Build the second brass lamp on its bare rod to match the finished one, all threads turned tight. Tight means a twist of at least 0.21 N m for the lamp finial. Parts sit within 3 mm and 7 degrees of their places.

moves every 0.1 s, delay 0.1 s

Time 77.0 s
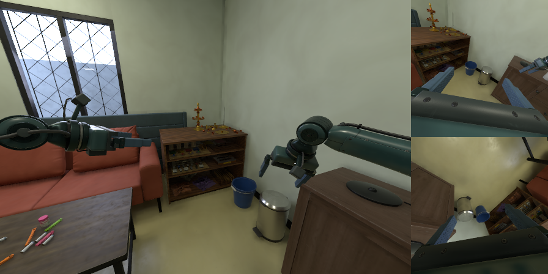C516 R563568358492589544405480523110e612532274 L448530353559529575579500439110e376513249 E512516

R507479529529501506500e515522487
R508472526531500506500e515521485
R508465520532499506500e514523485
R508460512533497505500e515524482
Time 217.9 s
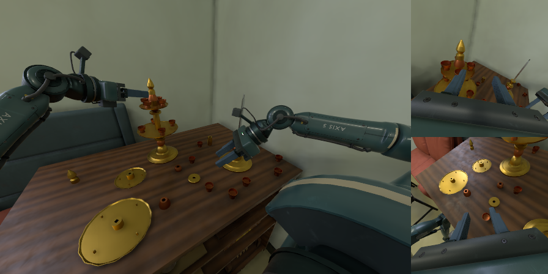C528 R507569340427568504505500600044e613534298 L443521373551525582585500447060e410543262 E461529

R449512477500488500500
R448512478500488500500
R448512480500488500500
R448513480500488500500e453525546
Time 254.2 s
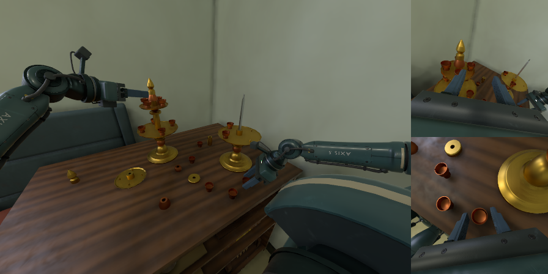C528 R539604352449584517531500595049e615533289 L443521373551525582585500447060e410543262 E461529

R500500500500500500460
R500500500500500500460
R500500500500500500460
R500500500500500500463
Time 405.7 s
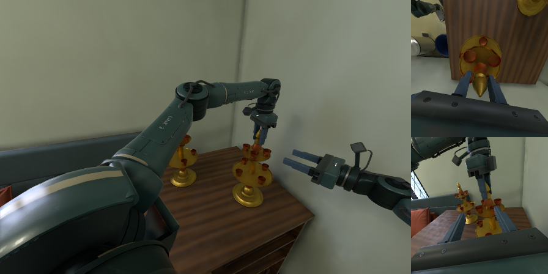C527 R571566349436507576577500564065e603565232 L555570381500600500479500598037e491520345 E549527

hold
L500500499
L500500499500504500500
L500500499500524500500
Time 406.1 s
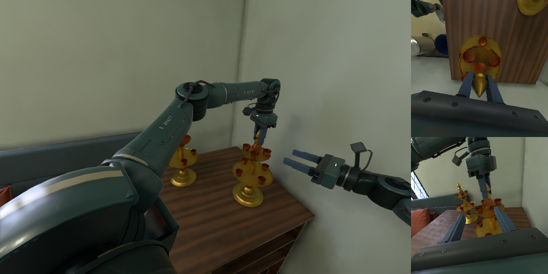C527 R571566349436507576577500564065e603565232 L555570381500600500480500598028e491520345 E549527

L500500499500544500500
L500500499500555500500
L500500499500558500500
L500500499500557499500
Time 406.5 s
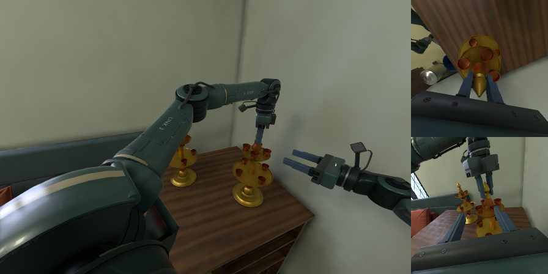C527 R571566349436507576577500564065e603565232 L555570381500600500542500591028e491521345 E549527

L500500499500557499500
L500500499500557499500
L500500499500558499500
L500500499500558499500e500500501
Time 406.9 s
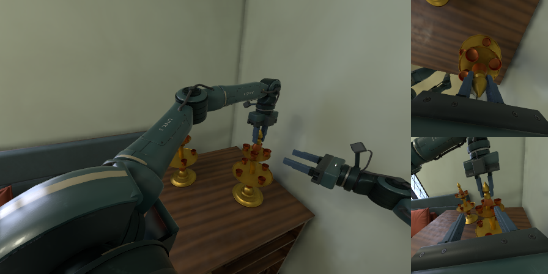C527 R571566349436507576577500564065e603565232 L555570381500600500595500531028e490522345 E549527

L500500499500559499500
L500500499500557499500
L500500499499558499500
L500500499499557499500
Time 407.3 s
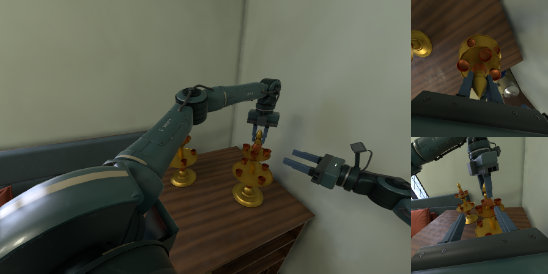C527 R571566349436507576577500564065e603565232 L555570381499600500586501449028e490523346 E549527

L500500499499557499500
L500500499499558499500
L500500499499557499500
L500500499499557499500
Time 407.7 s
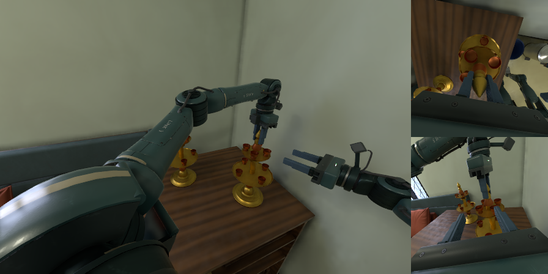C527 R571566349436507576577500564065e603565232 L555570381499600501520501402028e491524346 E549527

L500500498498557499500
L500500498498556499500
L500500498498557499500e499500500
L500500498499557499500
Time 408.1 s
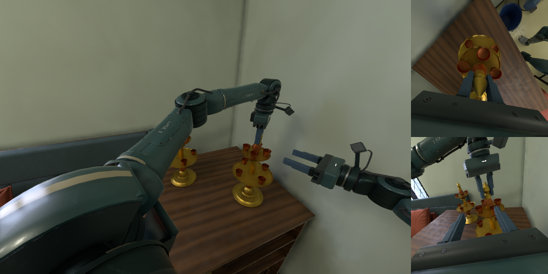C527 R571566349436507576577500564065e603565232 L555570381500600501449501414028e490526346 E549527

L500500498499556500500
L500500498499557500500
L500500498499557500500
L500500498499557499500
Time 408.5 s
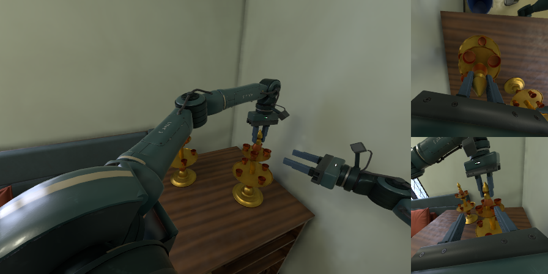C527 R571567349436507576577500564065e602565232 L555570381500600501401500490028e490526347 E549527

L500500498499557499500
L500500498499557499500
L500500498499554499500
L500500498499534499500
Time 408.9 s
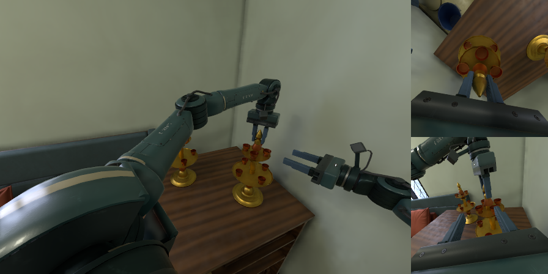C527 R571567349436507576577500564065e602565232 L555570381500600501425499567028e490527347 E549527

L500500498499513499500
hold
hold
L500500498499500499510
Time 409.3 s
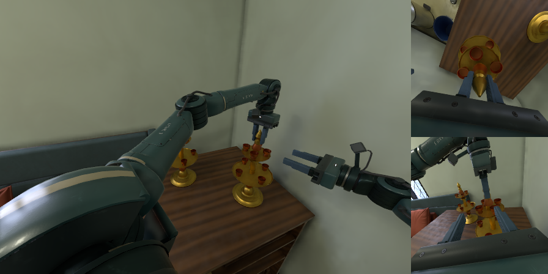C527 R571567349436507576577500564065e602565232 L555570381499600501441499580028e490528347 E549527

L500500498499500499509
L499499500
hold
L500500501500487500500
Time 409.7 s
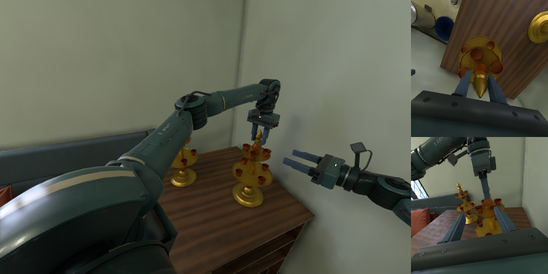C527 R571566349436507576577500564065e603565232 L555570381500600500441500581037e490528347 E549527

L500500500500465501500
L500500500500449501500e502495499
L500500500500444500500
L500499500500443500500
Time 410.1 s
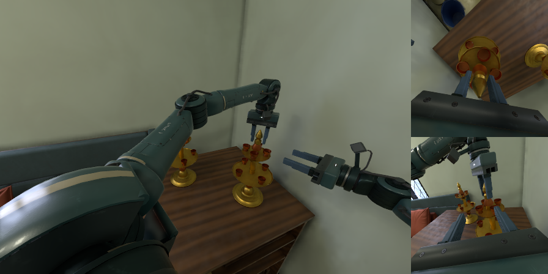C527 R571567349436507576577500564065e602565232 L555570381500600500408500539037e490527347 E549527

L500500500500444501500
L501500500500443501500
L501500500500443500500
L500500500500444500500
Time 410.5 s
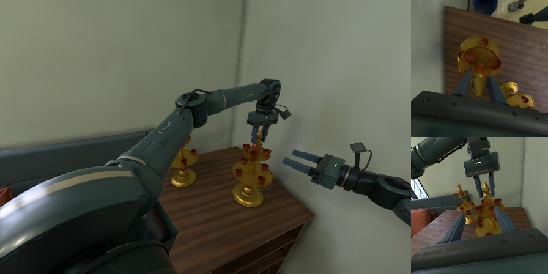C527 R571566349436507576577500564065e602565232 L555570381500600500410500457037e490526347 E549527

L499500500500444500500
L500500500500443501500e500495498
L500500500500443501500
L500499500500444500500
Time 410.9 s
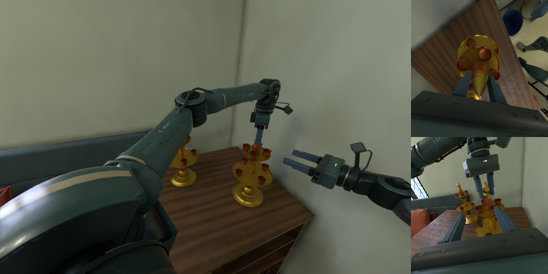C527 R571566349436507576577500564065e603565232 L555570381500600500471500404037e490525346 E549527

L500500500500443500500
L500500500500443500500
L501500500500444501500
L500500500500444501500
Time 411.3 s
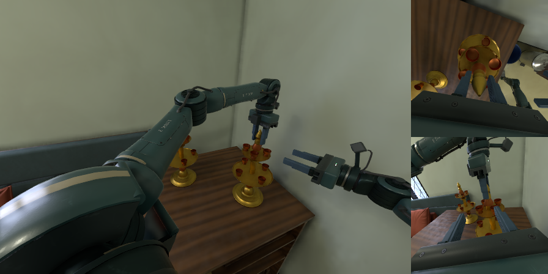C527 R571566349436507576577500564065e603565232 L555570381500600500552500414037e490524346 E549527

L500500500500444501500
L500500500500443500500
L500500500500443500500e500494499
L500500500500443501500
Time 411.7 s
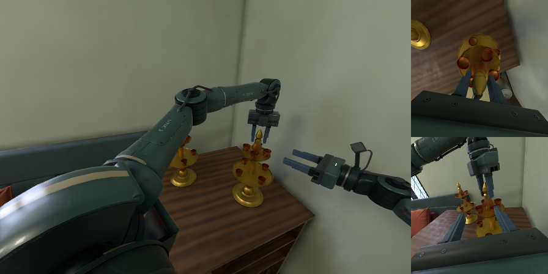C527 R571566349436507576577500564065e603565232 L555570381500600500598500480037e490524346 E549527

L500500500500443501500
L500500500500444500500
L500500500500443500500
L500500500500443501500
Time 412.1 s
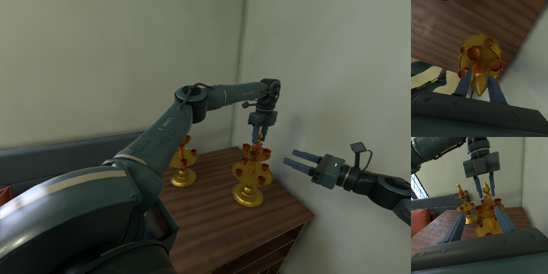C527 R571566349436507576577500564065e603565232 L555570381500600500580500560037e490522345 E549527

L500500500500444501500
L500500500500443500500
L500500500500443500500
L500499500500455500500
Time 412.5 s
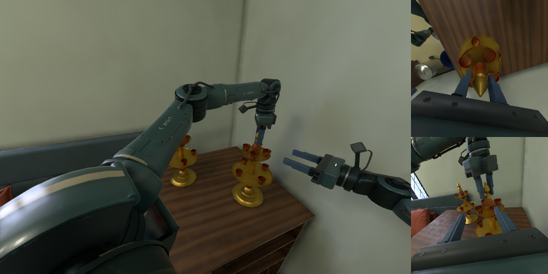C527 R571566349436507576577500564065e603565232 L555570381500600500510500599037e490521345 E549527

L500499500500477500500
hold
hold
L500500500499501500463
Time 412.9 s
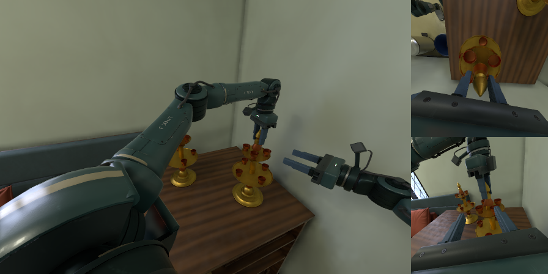C527 R571566349436507576577500564065e603565232 L555570381500600500479500598037e490520345 E549527

hold
hold
hold
hold
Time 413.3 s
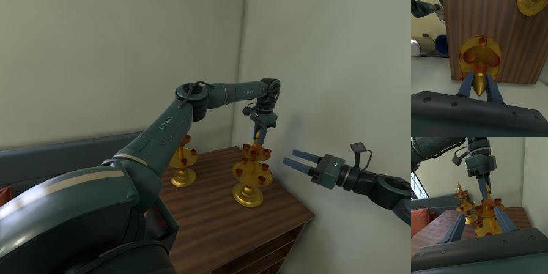C527 R571566349436507576577500564065e603565232 L555570381500600500480500598028e491520345 E549527

hold
L500501499500512500500
L500501499500535500500e501500500
L500501499500551500500
L500501499500557499500
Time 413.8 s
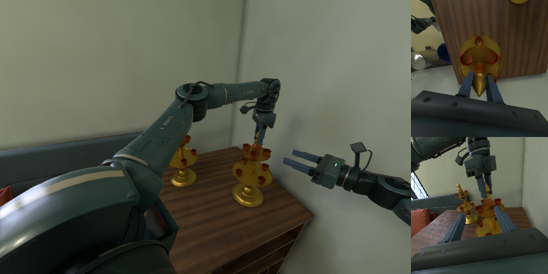C527 R571566349436507576577500564065e603565232 L555570381500600500512501599028e491520345 E549527

L500501499500558499500
L500501499500558499500
L500501499500558499500
L500501499500558499500
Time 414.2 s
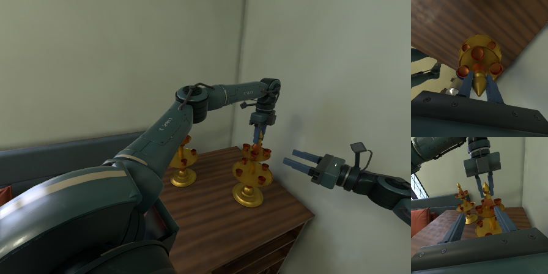C527 R571566349436507576577500564065e603565232 L555570381500600500581501558028e491522345 E549527

L500501498500558499500
L500501498500557499500
L500501498500557499500
L500501498499558499500e498500500
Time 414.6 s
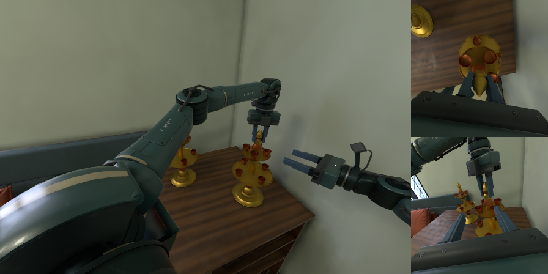C527 R571566349436507576577500564065e602565232 L555569381499600500598501479028e491523345 E549527

L500501498499558499500
L500501498499558498500
L500501498499558499500
L500501498499557499500
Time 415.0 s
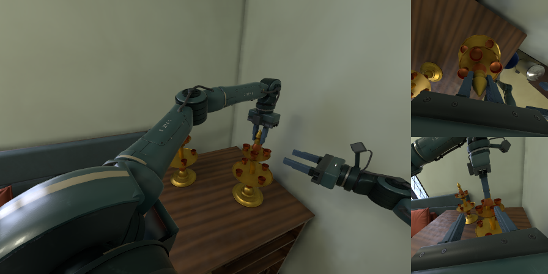C527 R571566349436507576577500564065e603565232 L555570381500600501549501413028e490523346 E549527

L499501498499557499500
L499501498499558499500
L499501499499558500500
L499501499499558500500
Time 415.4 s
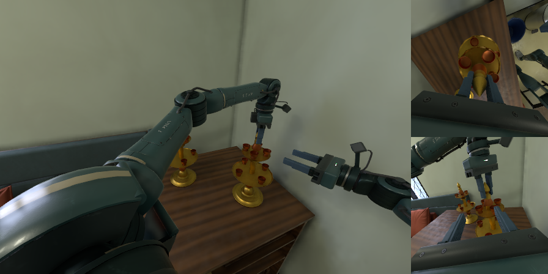C527 R571566349436507576577500564065e602565232 L555570381500600501469501405028e490525346 E549527

L499501499499558500500
L499501499499558500500
L499501499499556500500
L499501499500557500500e500499500
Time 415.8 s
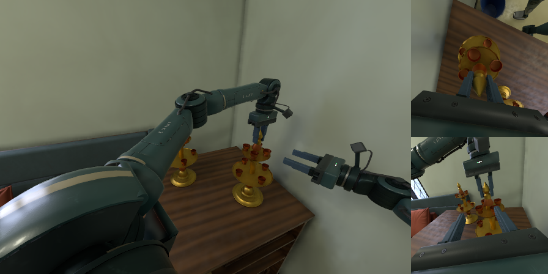C527 R571566349436507576577500564065e602565232 L555570381500600500408500460028e490526347 E549527

L500501499500557499500
L500501499500558499500
L500501499500558499500
L500501499499558499500
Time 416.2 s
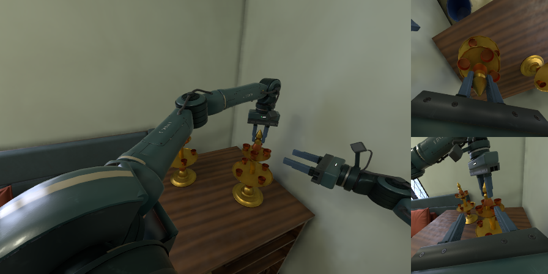C527 R571566349436507576577500564065e603565232 L555569381499600500409499541028e490526347 E549527

L500501499499544499500
L500500499499523499500
hold
hold
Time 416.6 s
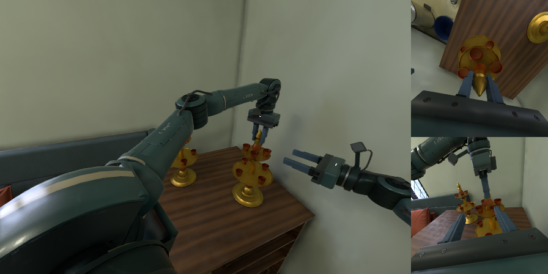C527 R571566349436507576577500564065e603565232 L555569381499600500441499580028e490527347 E549527

L500500499499500499510
L500500499499500499509
hold
hold
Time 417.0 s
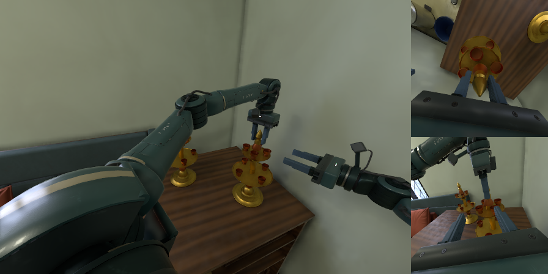C527 R571566349436507576577500564065e603565232 L555569381500600500441500581037e490527347 E549527

L500500500500496500500
L500500500500476501500
L500500500500456501500
L500500500500445500500
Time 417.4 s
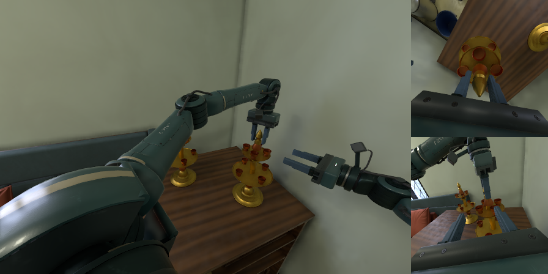C527 R571566349436507576577500564065e603565232 L555569381500600500424500565037e490527347 E549527

L500500500500444500500
L500500500500443501500e501496499
L500500500500443501500
L500500500500443500500
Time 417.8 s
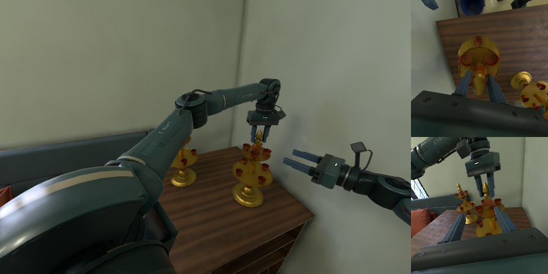C527 R571566349436507576577500564065e603565232 L555570381500600500401500488037e490527347 E549527

L500500500500443500500
L500500500500443501500
L500500500500443501500
L500500500500444500500e500495500
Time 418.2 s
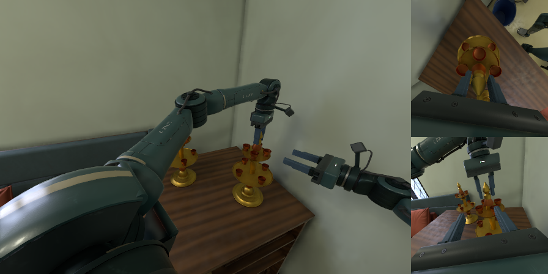C527 R571566349436507576577500564065e603565232 L555570381500600500435500424037e490526347 E549527

L500500500500443500500
L500500500500444501500
L500500500500443501500
L500500500500443500500
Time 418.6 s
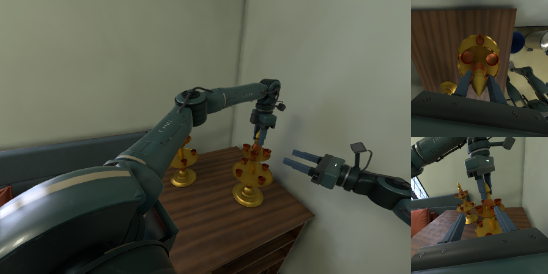C527 R571566349436507576577500564065e603565232 L555570381500600500512500401037e490525346 E549527

L500500500500442500500
L500500500500444501500
L501499500500444501500
L500500500500443501500
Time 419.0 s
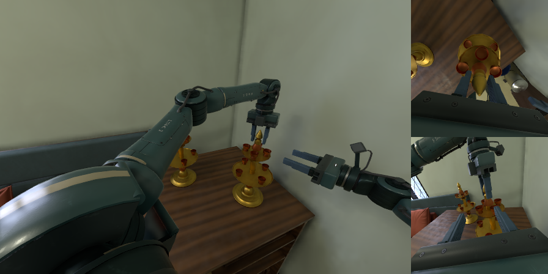C527 R571567349436507576577500564065e603565232 L555570381500600500587500451037e490524346 E549527

L500500500500443500500e501494499
L500500500500443500500
L500499500500443501500
L500500500500443501500
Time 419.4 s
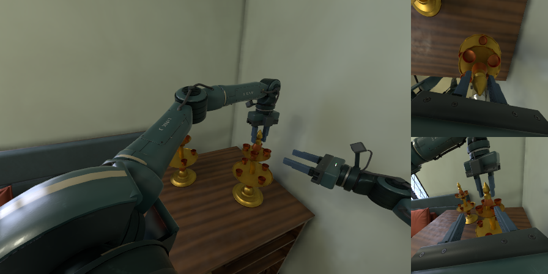C527 R571566349436507576577500564065e603565232 L555570381500600500595500532037e490522346 E549527

L500500500500444501500
L500500500500444500500
L500500500500443500500
L499500500500443500500
